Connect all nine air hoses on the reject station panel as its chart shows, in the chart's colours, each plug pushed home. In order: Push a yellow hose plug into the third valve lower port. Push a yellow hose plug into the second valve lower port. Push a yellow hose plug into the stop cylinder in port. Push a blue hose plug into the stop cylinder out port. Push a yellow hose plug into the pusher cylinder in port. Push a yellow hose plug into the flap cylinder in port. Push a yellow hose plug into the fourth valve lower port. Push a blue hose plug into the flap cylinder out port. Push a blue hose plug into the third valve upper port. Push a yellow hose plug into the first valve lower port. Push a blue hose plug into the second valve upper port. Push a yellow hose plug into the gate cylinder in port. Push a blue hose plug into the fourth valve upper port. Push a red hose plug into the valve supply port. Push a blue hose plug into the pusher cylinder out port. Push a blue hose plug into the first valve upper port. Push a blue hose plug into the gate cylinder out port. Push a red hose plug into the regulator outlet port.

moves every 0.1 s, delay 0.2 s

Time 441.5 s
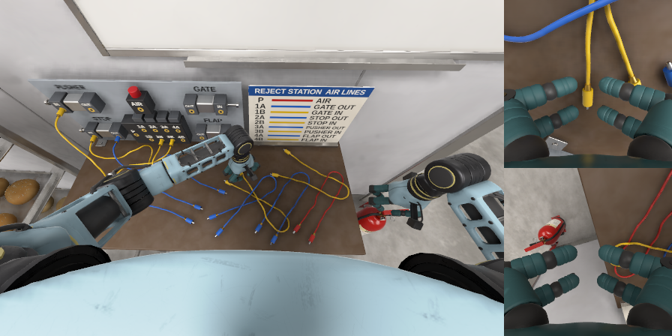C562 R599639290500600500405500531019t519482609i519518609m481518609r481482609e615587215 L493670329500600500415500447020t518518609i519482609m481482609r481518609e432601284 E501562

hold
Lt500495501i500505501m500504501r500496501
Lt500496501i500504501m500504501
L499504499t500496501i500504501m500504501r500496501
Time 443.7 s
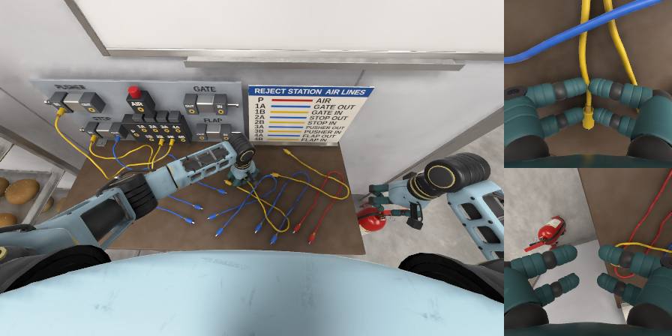C562 R599639290500600500405500531019t519482609i519518609m481518609r481482609e615587215 L494672328500600500415500447000t518508607i519492607m481489607r481512607e432602283 E501562

L481447495501523501500
L470446496502531501500
L461457508502535501500
L459473523502535501500
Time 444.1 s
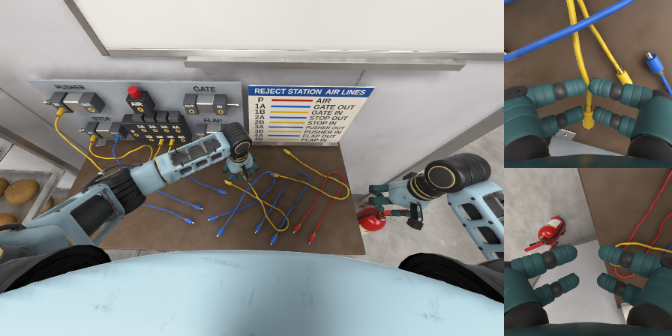C562 R599639290500600500405500531019t519482609i519518609m481518609r481482609e615587215 L487653327501600503404501473000t518508607i519492607m481489607r481512607e423598285 E501562

L468493537501526501500
L480508542500515501500
L491514537500506500500
L496512527
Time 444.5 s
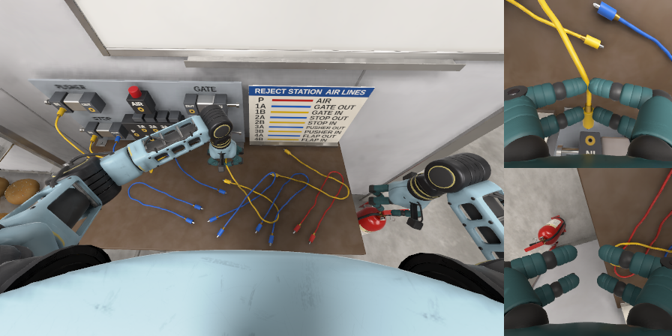C562 R599638290500600500405500531019t519482609i519518609m481518609r481482609e615587215 L478651339501600503400501501000t518508607i519492607m481489607r481512607e418591288 E501562

L498506515
L498502506501500500500
hold
hold
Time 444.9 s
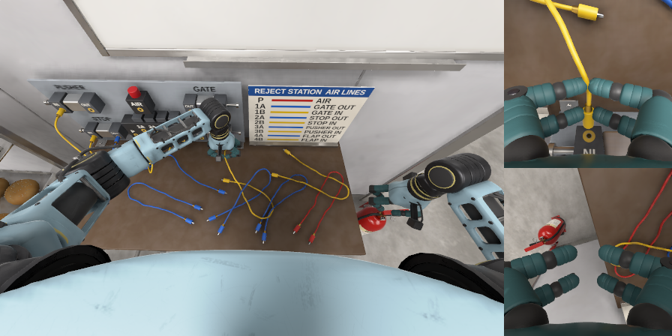C562 R599639289500600500405500531019t519482609i519518609m481518609r481482609e615587214 L477654345501600504400501502000t518508607i519492608m481489607r481512607e421591290 E501562

hold
hold
hold
hold
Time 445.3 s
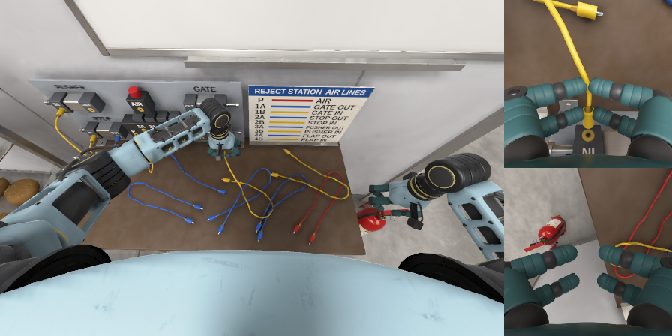C562 R599639290500600500405500531019t519482609i519518609m481518609r481482609e615587214 L477654345501600504400501502000t518508607i519492608m481489607r481512607e421591290 E501562

hold
hold
L499499503
L499499506499500500500
L500499509
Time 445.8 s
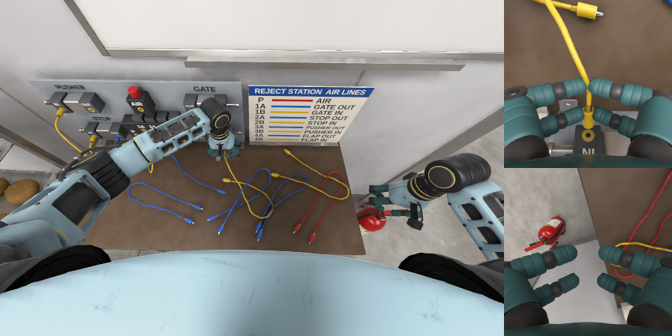C562 R599639290500600500405500531019t519482609i519518609m481518609r481482609e615587214 L477654345501600504400501502000t518508607i519492608m481489607r481512607e421591290 E501562

L499499508
L499499507
L499499506
L499500506
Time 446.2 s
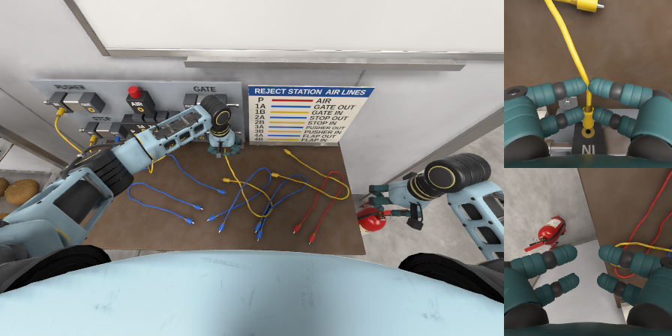C562 R599639289500600500405500531019t519482609i519518609m481518609r481482609e615587214 L477654348501600503400501502000t518508607i519492608m481489607r481512607e423590292 E501562

L499500507
L499500508
L500500510
L500500511
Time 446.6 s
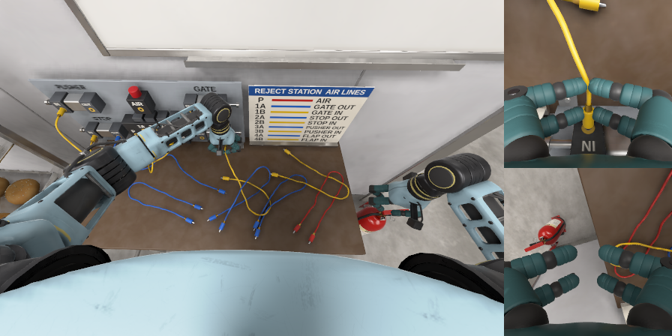C562 R599638290500600500405500531019t519482609i519518609m481518609r481482609e615587215 L477654350501600503400500502000t518508607i519492608m481489607r481512607e425590293 E501562

L499500512
L499500511
hold
hold
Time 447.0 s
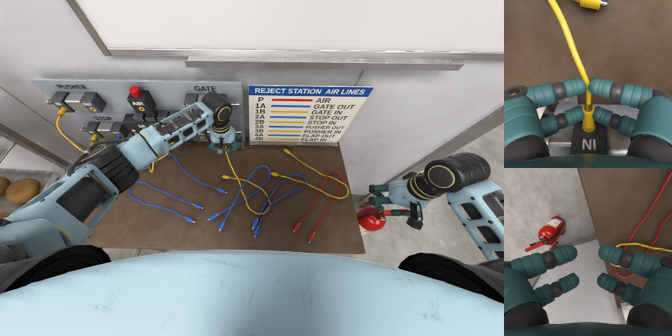C562 R599638290500600500405500531019t519482609i519518609m481518609r481482609e615587216 L477654353501600503400501502000t518507607i519492608m481489607r481512607e426589295 E501562

hold
hold
L499501504
L499500501
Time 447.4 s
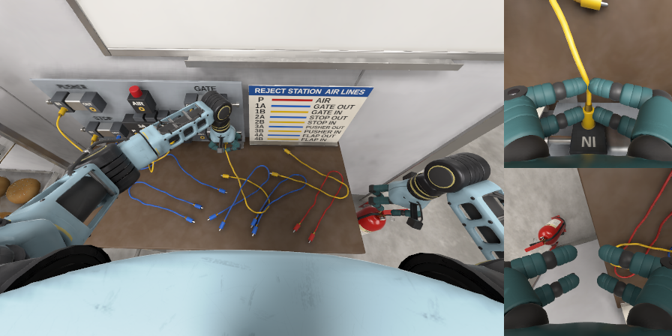C561 R599638290500600501405500531019t519482609i519518609m481518609r481482609e615587216 L477654353501600504400501502000t518507607i519492608m481489607r481512607e426589295 E501562

L499500499
L499500498e497497501
L499500498
Lr500484487
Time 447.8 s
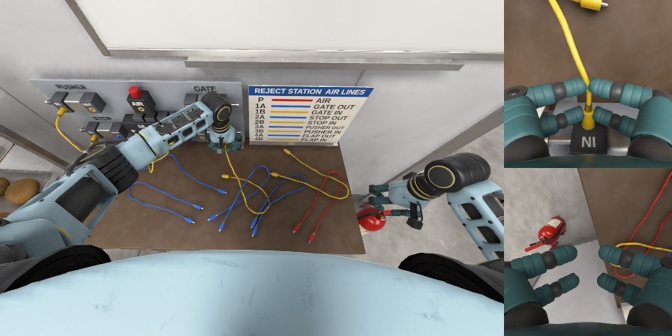C562 R599639290500600500405500531019t519482609i519518609m481518609r481482609e615587215 L477654351501600504400501502000t518508607i519492608m481489607r481512607e425589293 E501562

Lt500494494i500511490m500511491r500488491
Lt500503499i500500498m500501498r500498498
Lt500510502i500491501m500494502r500505502
L500500498t500510502i500490502m500493502r500506502
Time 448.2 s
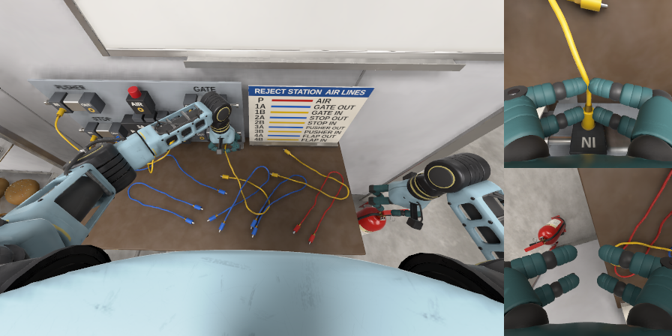C562 R599639290500600500405500531019t519482609i519518609m481518609r481482609e615587215 L477654351501600503400501502001t518509607i519491607m481488607r481512607e424589293 E501562

Lt500509502i500490502m500493502r500506502
Lt500503501i500495501m500496501
Li500499500m500499500r500501500
hold
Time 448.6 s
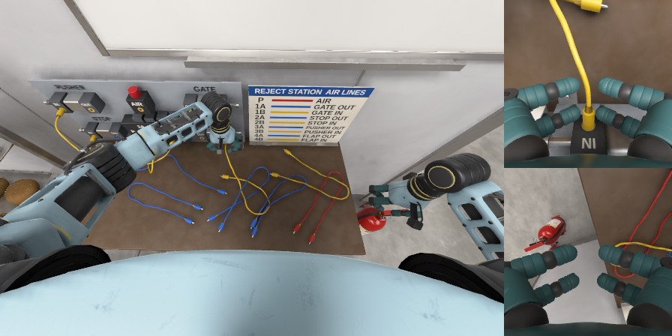C562 R599639289500600500405500531019t519482609i519518609m481518609r481482609e615587214 L477654350501600503400501502021t518519609i519481609m481482609r481518609e425589293 E501562

Lr500499500
hold
hold
L499490496
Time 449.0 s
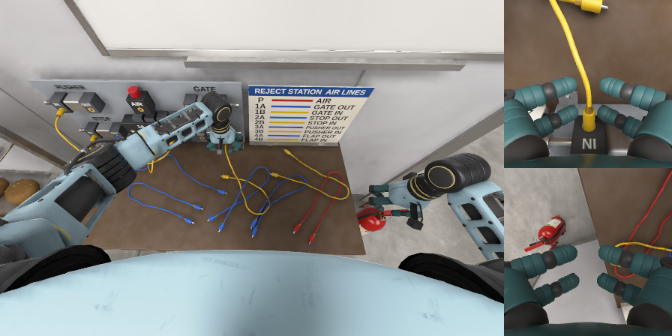C562 R599639289500600500405500531019t519482609i519518609m481518609r481482609e615587214 L477654350501600503400501502020t518518609i519482609m481482609r481518609e425589293 E501562

L498480490
L497470476
L496468464499498500500
L496476462494489500500
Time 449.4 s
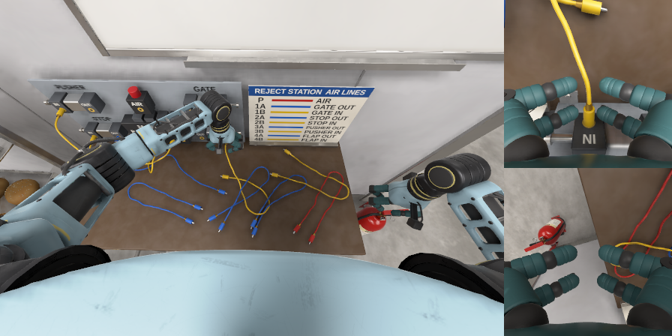C562 R599639289500600500405500531019t519482609i519518609m481518609r481482609e615587214 L477650349501600503400501502020t518518609i519482609m481482609r481518609e421588292 E501562

L496487468487479499500
L497496476481468497500
L498500481478461494500
L498501484477458491500
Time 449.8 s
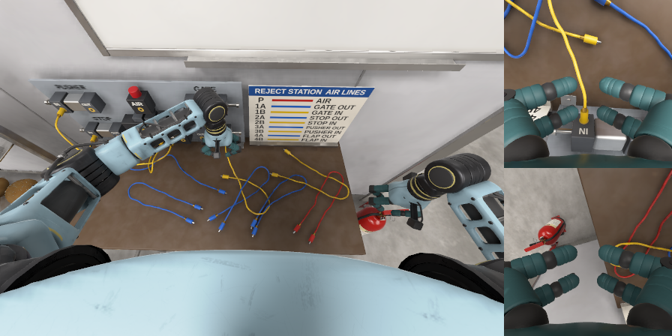C562 R599639290500600500405500531019t519482609i519518609m481518609r481482609e615587215 L476642336503600493402501481020t518518609i519482609m481482609r481518609e417589290 E501562

L497502485478457488500
L496502486480457486500
L496503487482457483500
L495503490484457481500
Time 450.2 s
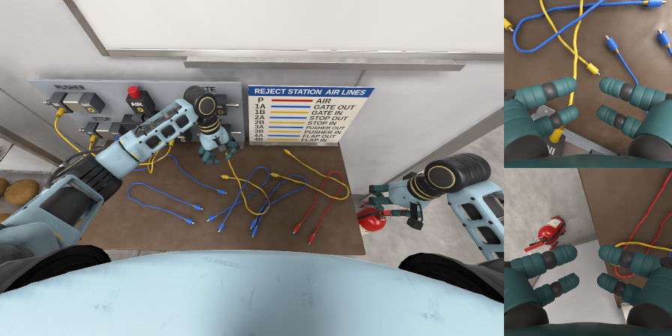C562 R599639289500600500405500531019t519482609i519518609m481518609r481482609e615587214 L476643331520595475420501440020t518518609i519482609m481482609r481518609e415593285 E501562

L494504493487457479500e472514460
L492506496490457477500
L490508498493459477500
L488515499496467481500
